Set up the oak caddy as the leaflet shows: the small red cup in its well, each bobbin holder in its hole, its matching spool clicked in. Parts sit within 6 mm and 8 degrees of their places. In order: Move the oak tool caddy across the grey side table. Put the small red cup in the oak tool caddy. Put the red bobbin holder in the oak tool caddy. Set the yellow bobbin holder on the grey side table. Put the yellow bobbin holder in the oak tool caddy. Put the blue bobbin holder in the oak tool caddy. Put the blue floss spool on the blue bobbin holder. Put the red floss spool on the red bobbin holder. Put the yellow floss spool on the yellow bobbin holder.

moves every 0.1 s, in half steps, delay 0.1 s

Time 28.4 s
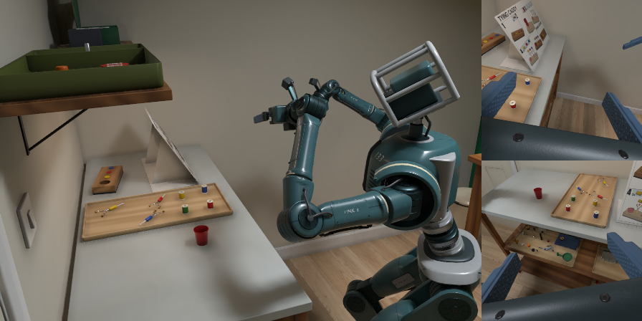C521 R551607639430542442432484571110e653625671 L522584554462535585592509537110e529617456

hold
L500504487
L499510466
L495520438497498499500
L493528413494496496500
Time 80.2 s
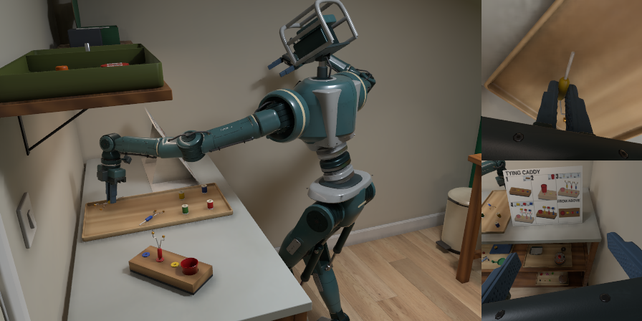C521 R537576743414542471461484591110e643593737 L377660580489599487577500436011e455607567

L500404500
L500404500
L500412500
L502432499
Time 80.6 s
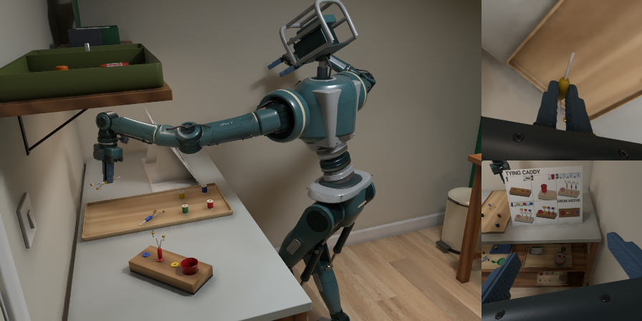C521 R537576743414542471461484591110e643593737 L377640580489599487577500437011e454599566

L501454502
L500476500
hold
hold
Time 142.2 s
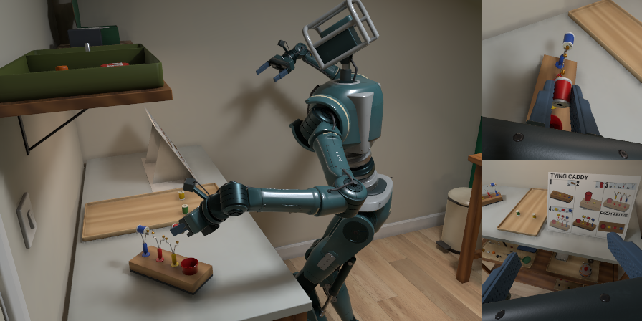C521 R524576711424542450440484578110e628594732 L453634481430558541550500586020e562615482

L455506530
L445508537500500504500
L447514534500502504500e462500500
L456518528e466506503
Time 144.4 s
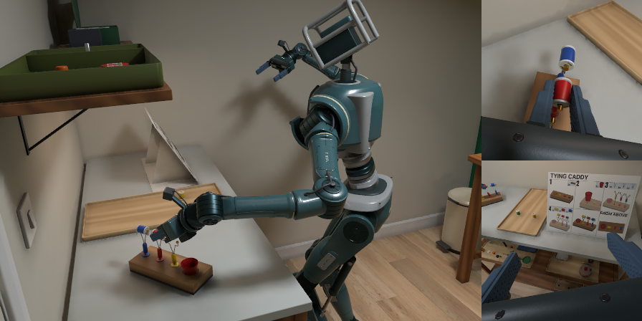C521 R524576711424542450440484578110e628594732 L437644491428555541551503586020e551616482

L500520500
L500526500
hold
hold
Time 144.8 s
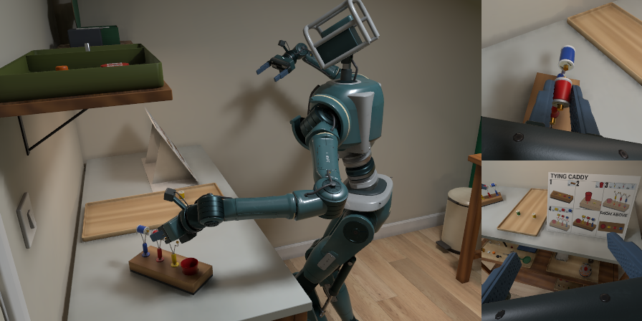C521 R525576711424542450440484578110e628594732 L437644491427554541551503586020e551617483

L499516498
L500504500
L500494500
L502486499
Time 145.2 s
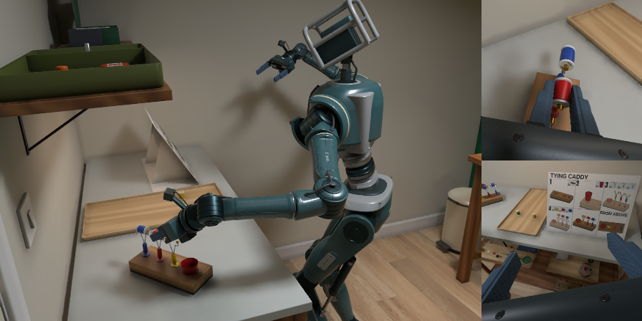C521 R524576711424542450440484578110e628594732 L437644491427555541551503586020e551616482

L502484499
hold
L500498500
hold
hold
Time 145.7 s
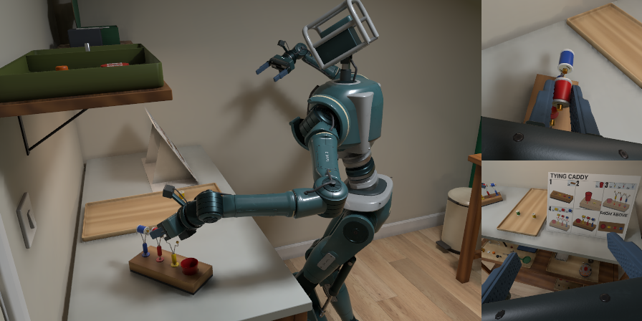C521 R524576711424542450440484578110e628594732 L437642491428555542551502586020e551615482

L500504500501500497500e496504502
L497508499500500496500e492502502
L497512499499500494500
L497510499500500496518
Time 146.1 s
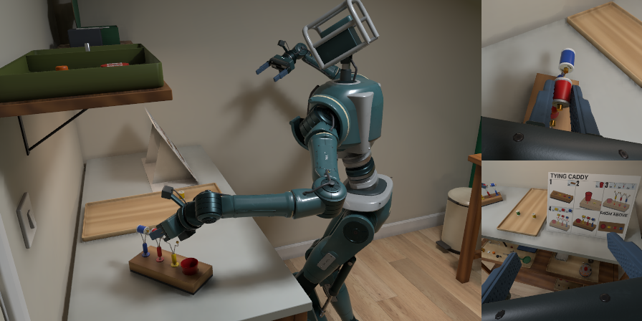C521 R524576711424542450440484578110e628594732 L437643491429556542551501586020e550615482

hold
L500502500
hold
L502498499
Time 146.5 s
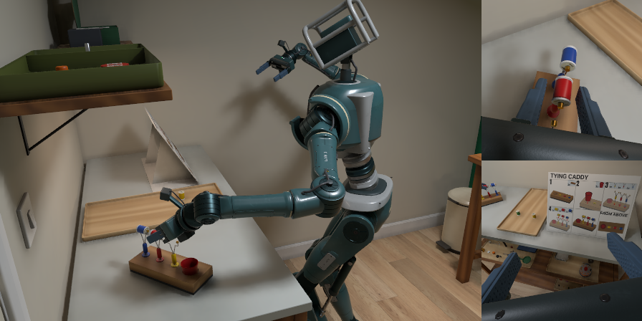C521 R524576711424542450440484578110e628594732 L437644491429557542551501586038e549615482

L508490494
L515478490
L526462485
L532450483
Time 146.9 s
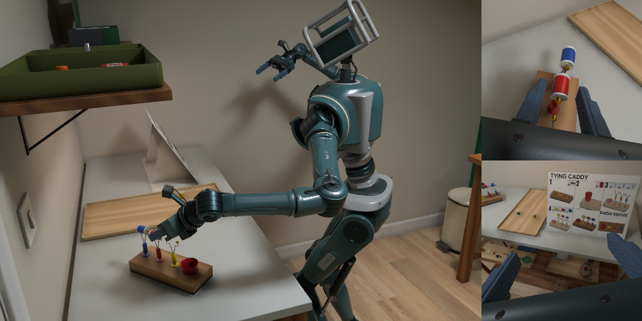C521 R524576711424542450440484578110e628594732 L439641489429557542551501586038e551614482

L530454484
L522468485e513500500
L512482492e505506502
hold
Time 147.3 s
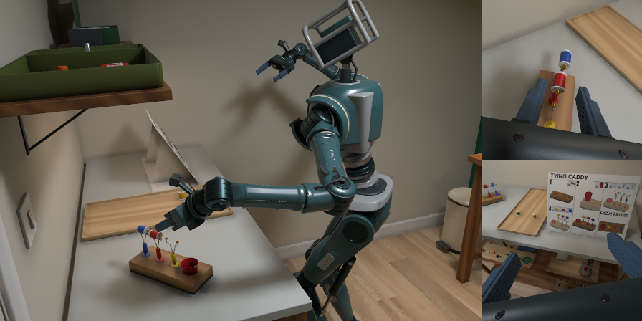C521 R524576711424542450440484578110e628594732 L444633486429557541551501586038e555613481

hold
hold
L506478499
L514456502499498498500
L515444531497494495500
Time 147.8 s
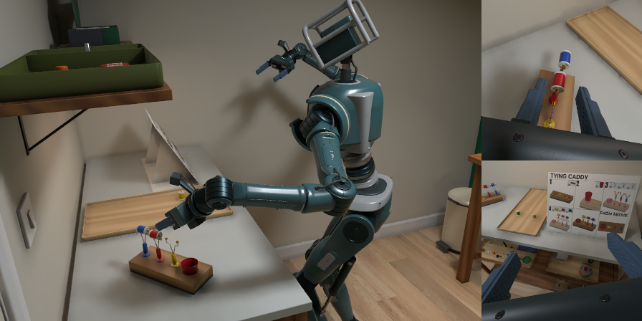C521 R524576711424542450440484578110e628594732 L445631486429557542551501586038e555613481

L509450562495488489514e512472492
L500470575491482482500e496464491
L494492571489476477500e482458491
L491506564490472474500
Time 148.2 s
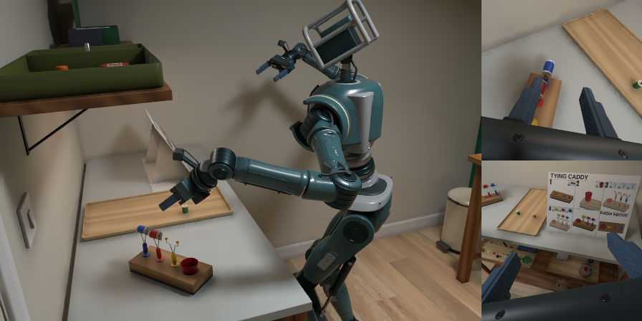C521 R524576711424542450440484578110e628594732 L447621496431564533544500590052e557607480

L490510558492472473500
L489512556493472472500
L490512558493472472500
L491514555496472473500
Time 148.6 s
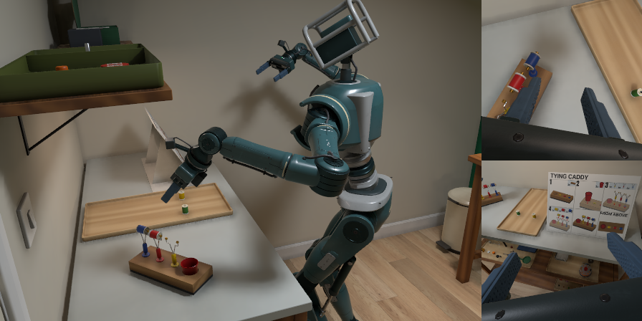C521 R524576711424542450440484578110e628594732 L445623510442580513523500597052e544596479

L491514555498472472500
L490514553500472471500
L489514556500472471500
L490512558500472471500
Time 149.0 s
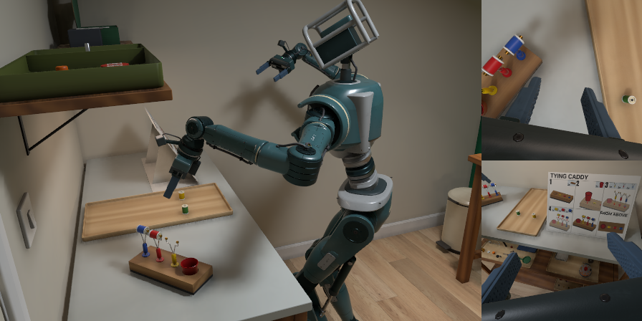C521 R524576711424542450440484578110e628594732 L443626520456590502505500600052e532592482

L491512555502472472500
L491512555504472471500
L491514555507474472500
L489514556507474472500
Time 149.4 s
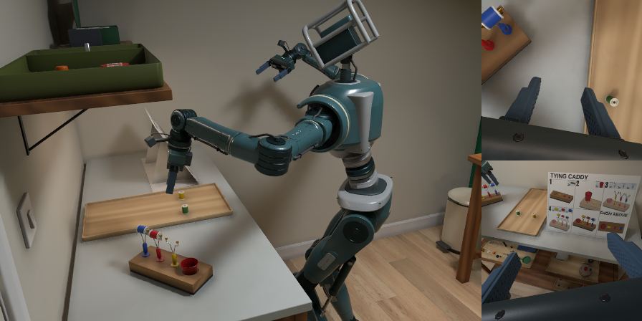C521 R524576711424542450440484578110e628594732 L441629532475597496485500599052e515588490

L491514555507474472500
L491514555510472473500
L491514555510472475500
L489514556512472474500e457490549
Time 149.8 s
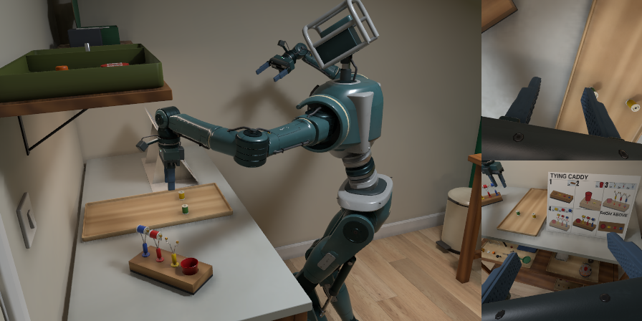C521 R524576711424542450440484578110e628594732 L439632543495600498466500594052e502587500

L489512556512474474500
L491512555515474475500
L493514554516474477500
L490514553517472479500
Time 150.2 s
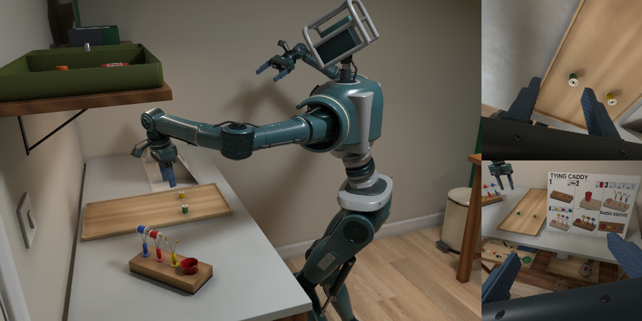C521 R524576711424542450440484578110e628594732 L437634555514599508448500585052e493585510

L489514556518472478500
L491516555519472480500
L493518554519474480500
L492518553520474482500
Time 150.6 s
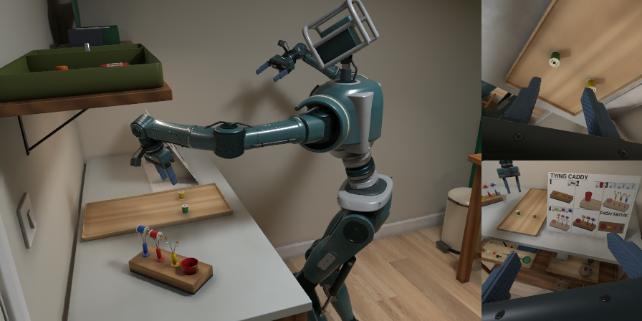C521 R524576711424542450440484578110e628594732 L435638567526593524431500573052e488588519

L492522553523472483500
L494528554524472484500
L496536557524474484500
L499552563521478488500
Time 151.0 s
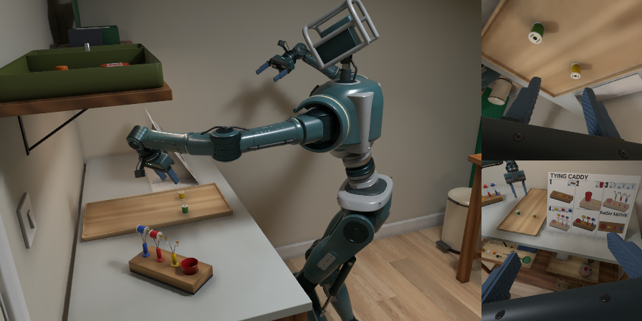C521 R524576711424542450440484578110e628594732 L434642578531584544418500558052e486593523

L503562563516482492500
L505558548
L506546531502496499500
L504526514
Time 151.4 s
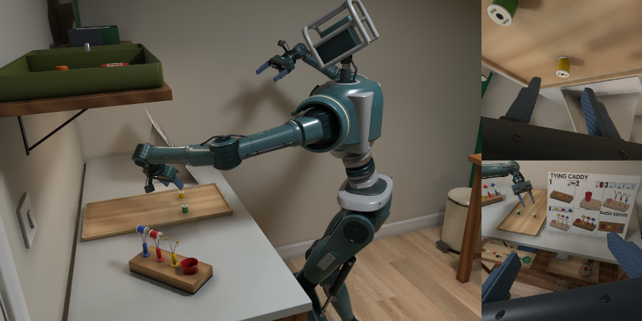C521 R524576711424542450440484578110e628594732 L435654590530577557412500547052e485600527

L502510504500500500500
hold
hold
L506514508500500500484
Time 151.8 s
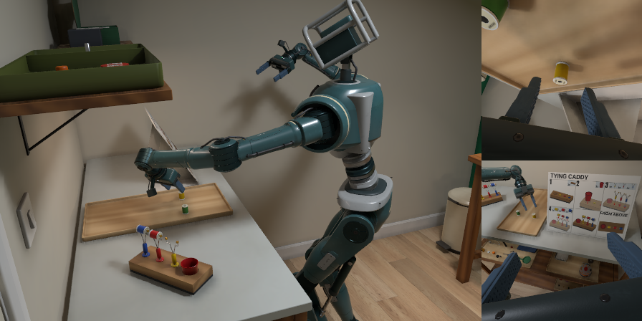C521 R524576711424542450440484578110e628594732 L435657592530576557412500547052e485601528

L512532516
L516542524
L515540526
L512534525
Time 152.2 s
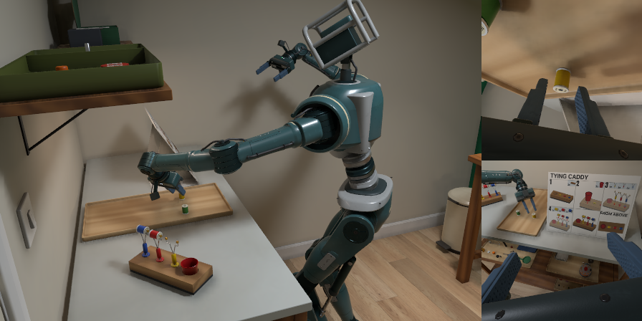C521 R524576711424542450440484578110e628594732 L437662595530576557412500547036e485604528

L509526518
L504512509
hold
hold
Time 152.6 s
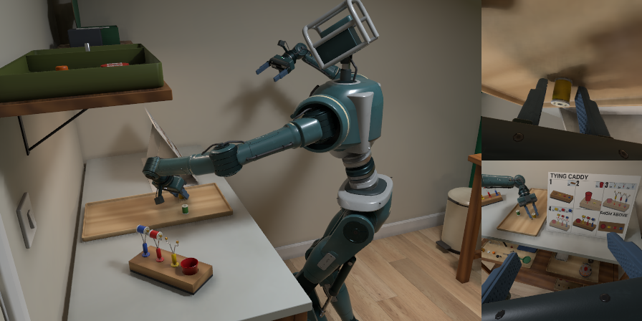C521 R524576711424542450440484578110e628594732 L439668599530576557412500547036e485606530

L500500500500500500464
hold
hold
hold
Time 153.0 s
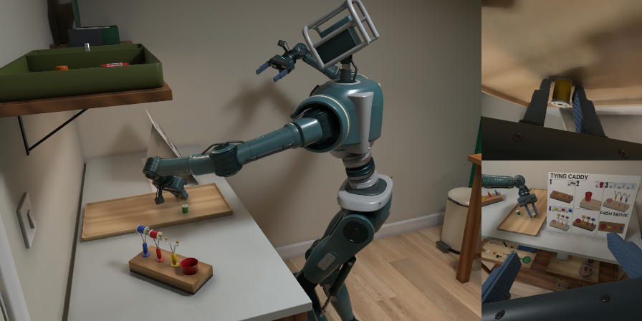C521 R524576711424542450440484578110e628594732 L439668599530576557412500547024e485606530

hold
hold
L500498500
L500490500
L500478500
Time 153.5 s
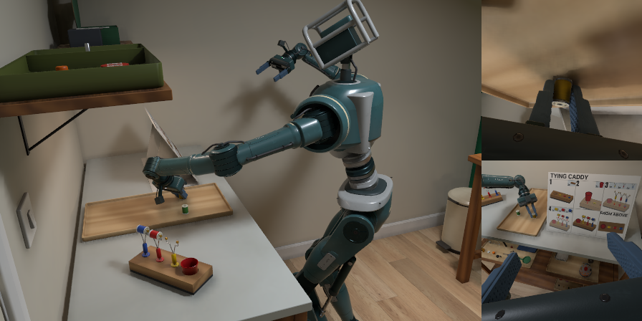C521 R524576711424542450440484578110e628594732 L439667599530576557412500547020e485606530

L500462500
L500452500
L500456500
L502470499
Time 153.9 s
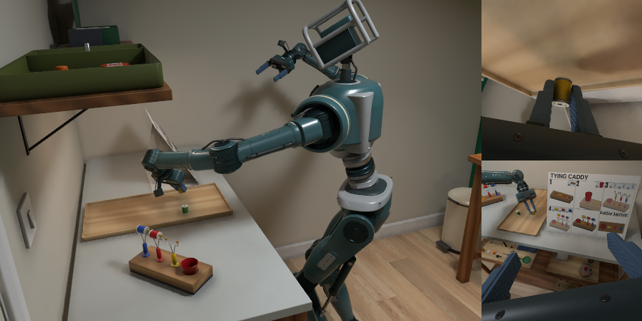C521 R524576711424542450440484578110e628594732 L439660599530577557412500547020e485603528

L500484500
L500494500
hold
hold
L502478495
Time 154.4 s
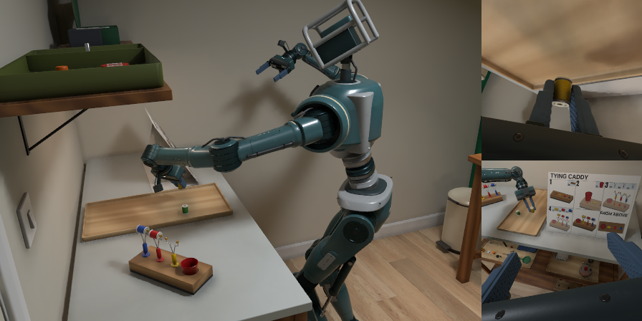C521 R524576711424542450440484578110e628594732 L439657599530576557412500547020e485601527

L503456488498502501500
L509436463495506503500
L516430439489512505500
L519440427485520510500
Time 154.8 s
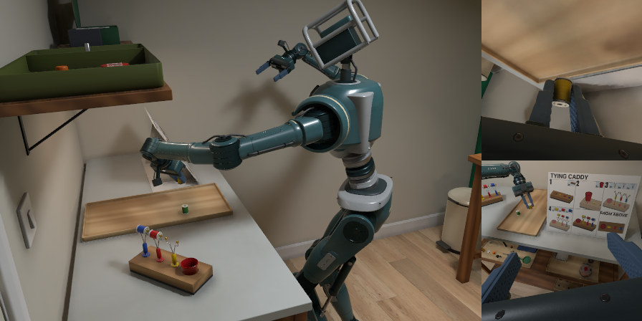C521 R524576711424542450440484578110e628594732 L440649595530578555412500548020e486598524

L519458429479526512500e511464473
L517472432478528515500
L514478436479528517500
L516482435479528517500
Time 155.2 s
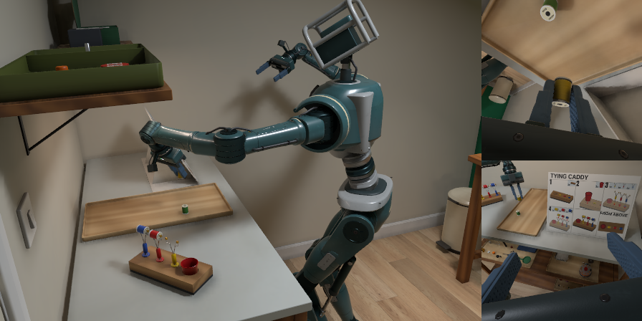C521 R524576711424542450440484578110e628594732 L443639580531587539421500562020e489590517

L517484437480528518500
L515486438481528520500
L515486438481528520500
L515486438483528521500
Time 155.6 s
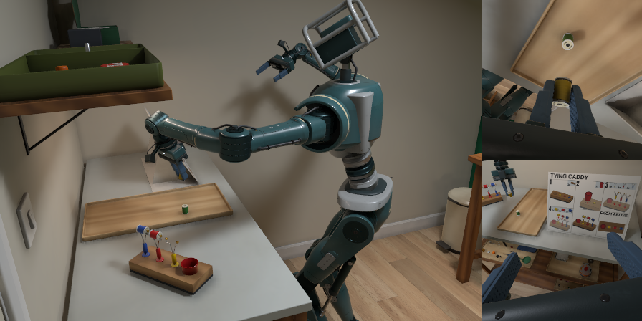C521 R524576711424542450440484578110e628594732 L447635567524595521436500577020e493588510

L517488437484528523500
L516488435486528522500
L516488435486528522500
L515490438487526524500
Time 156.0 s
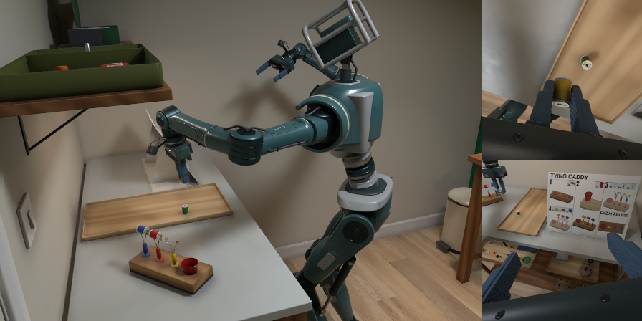C521 R524576711424542450440484578110e628594732 L450632554511599506453500588020e501587501

L515490438490526525500
L516490435491528524500
L515492433492528526500
L516492435493528528500
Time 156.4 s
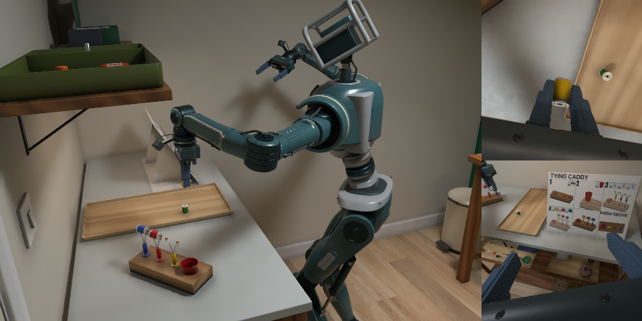C521 R524576711424542450440484578110e628594732 L453630540494600498472500596020e512588492

L516492435495528527500
L516494435495528527500e587520463
Re502496499 L516494435497526526500e589528469
L516496435499526527500e598526473
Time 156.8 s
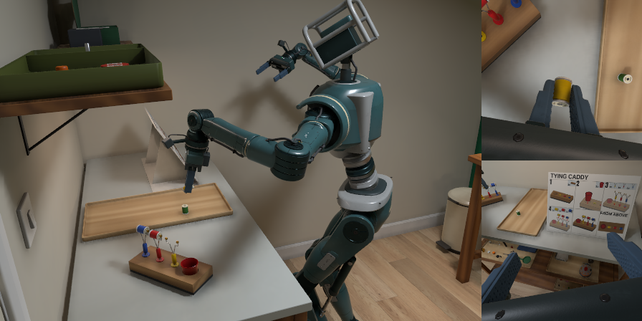C521 R524576711424542450440484578110e628594732 L456629527473596498492500600020e529591483

L516496435501528526500e601524479
L517498434501528526500e602530487
L516496435502528528500
L516494435504528527500
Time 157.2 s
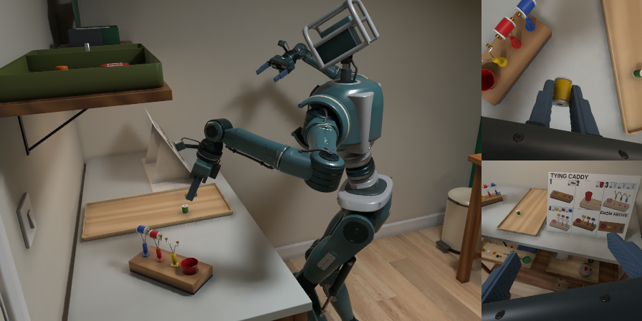C521 R524576711424542450440484578110e629593732 L460628513456590505512500599020e549597478

L517498432506528526500
L516498435508528525500
L515500433508528527500
L516502426510528526500e535550517
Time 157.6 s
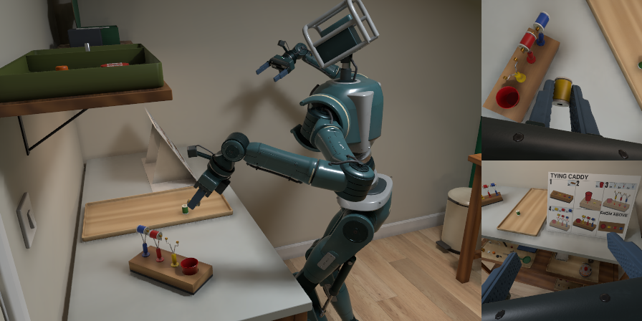C521 R524576711424542450440484578110e629593732 L463627499442579520532500595020e566604480

L517506419508526523500e516550515
L513514412506520517500e498538510
L505522418505514511500
L494532445503508505500
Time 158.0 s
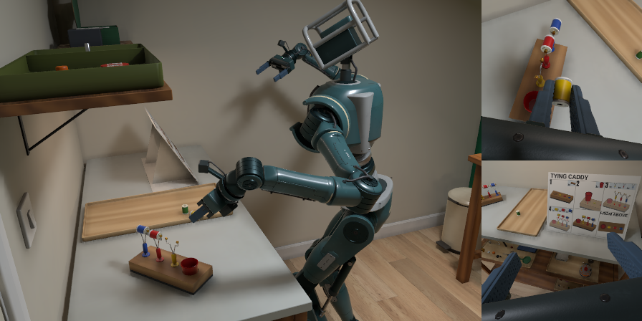C521 R524576711424542450440484578110e628594732 L466628483435567536548500588020e571614483

L485534474
L488522493
hold
hold
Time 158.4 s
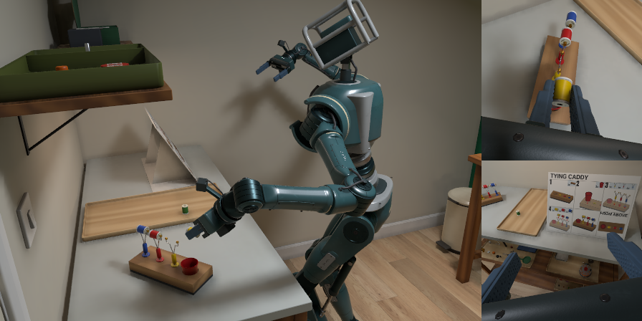C521 R524576711424542450440484578110e628594732 L464634475434565539551500586020e567615483

hold
L480502509503500501500
L457506521504498500500
L437512530506498499500e454498495
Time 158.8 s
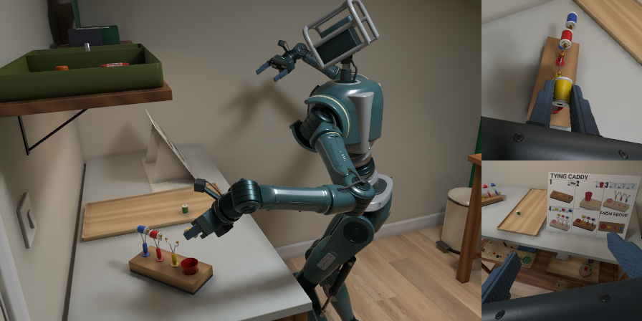C521 R524576711424542450440484578110e628594732 L460635477434564540551499586020e565615482

L430518535506498499500e445502497
L447522528
L468522517
L486514507500500500500
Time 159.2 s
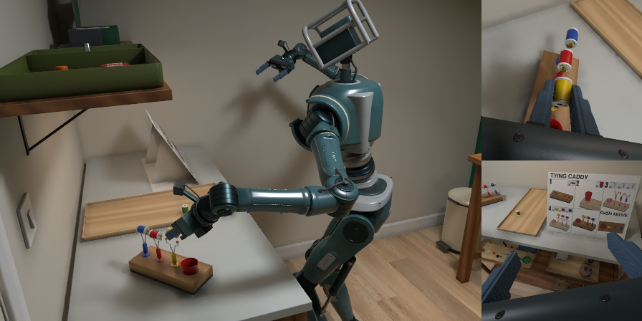C521 R524576711424542450440484578110e628594732 L449638482434563541550496586020e557615482

hold
hold
hold
L503504501
L503510501
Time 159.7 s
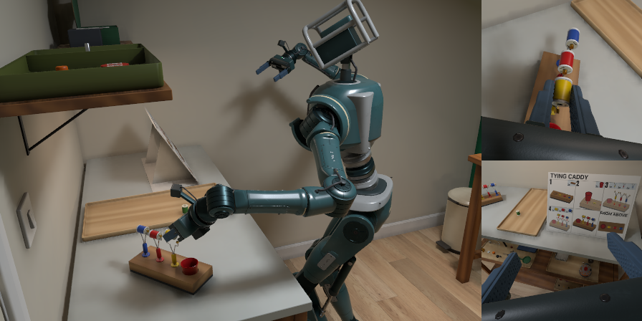C521 R524576711424542450440484578110e628594732 L448640483434563541550496586020e556615482

L500514500
L500514500
hold
hold
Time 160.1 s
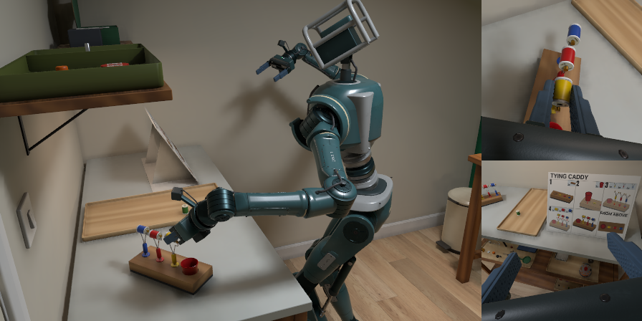C521 R524576711424542450440484578110e628594732 L448642483434563541550496586020e556615482

hold
L500508500
L498516501
L498520501
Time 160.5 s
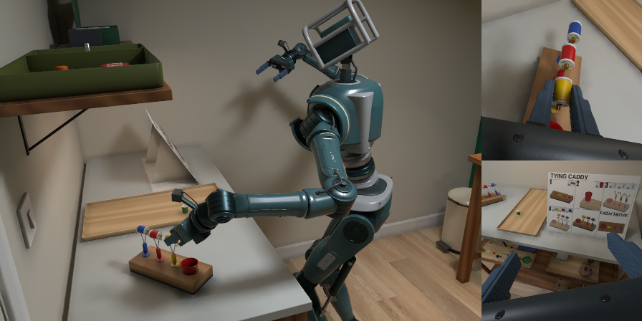C521 R524576711424542450440484578110e628594732 L448643483434563541550496586020e556615482

L500518500
L502520499
L502526499
hold
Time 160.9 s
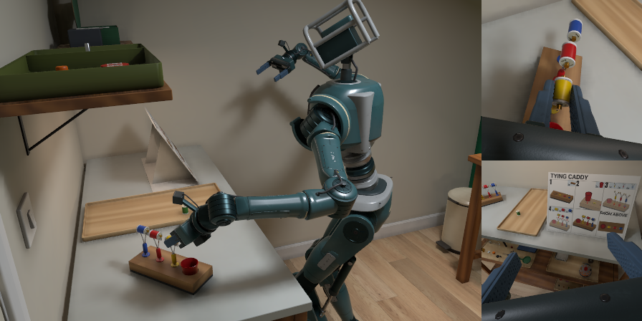C521 R525576711424542450440484578110e628593732 L448644483433562541550497586020e556616482

hold
L501516497
L501506497
L499494498
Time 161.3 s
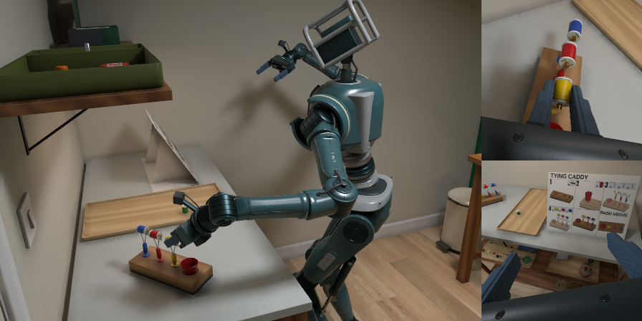C521 R524576711424542450440484578110e629593732 L448644483433562541550497586020e556616482

L501486497e496498500
L500484500e496500500
hold
hold
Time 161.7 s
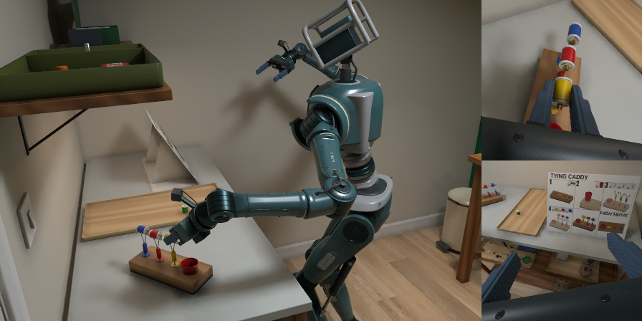C521 R524576711424542450440484578110e628594732 L448642483434563541550496586020e556616482

hold
L501504502497500499500
L502508504496500500500
L502510504494502501500
L502510504494502501517
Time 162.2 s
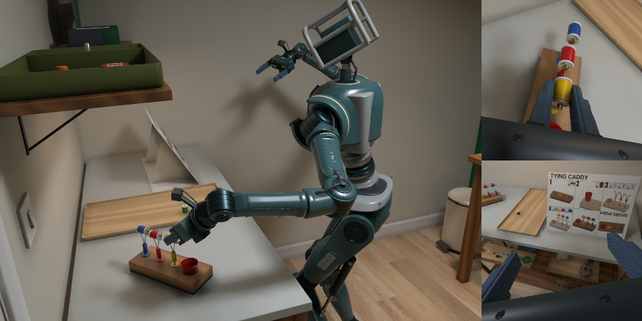C521 R524576711424542450440484578110e628594732 L448643484434564540550498586020e556616482

L501508502
hold
hold
L500498500
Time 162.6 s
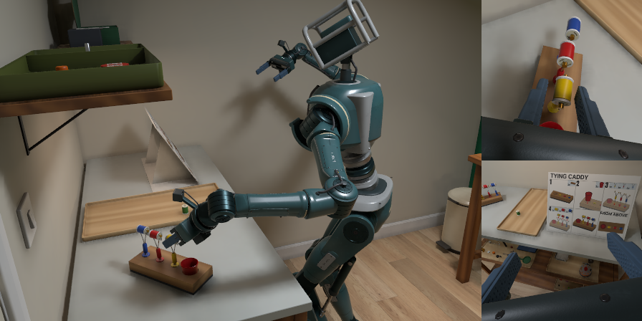C521 R524576711424542450440484578110e628594732 L448644484434565539551500586037e557616482

L507486497
L518470491
L530448484
L536428478e521488497
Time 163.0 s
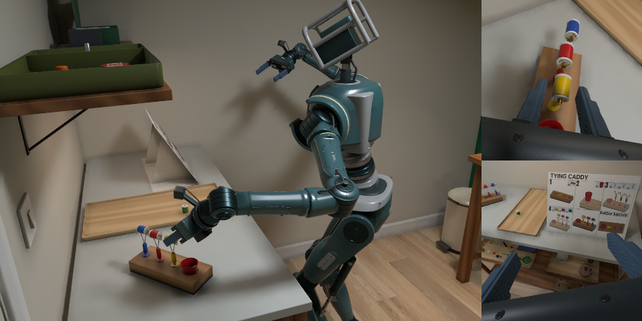C521 R524576711424542450440484578110e628594732 L450641483434565539551500586037e558615482

L540414477e516486497
L540406477e511480495
L538402478e506474493
L533406480e501474493
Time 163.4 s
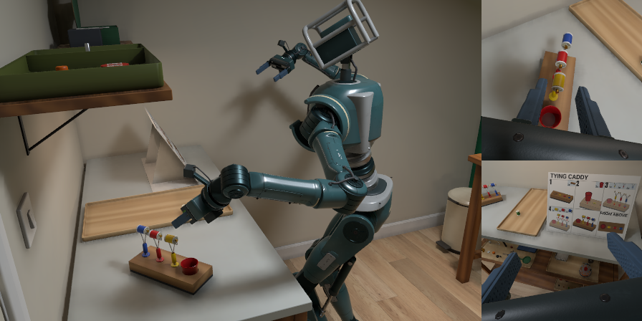C521 R524576711424542450440484578110e628593732 L458624478434565539551500586037e562612481

L524424486e497478495
L515450490
L509474496
hold
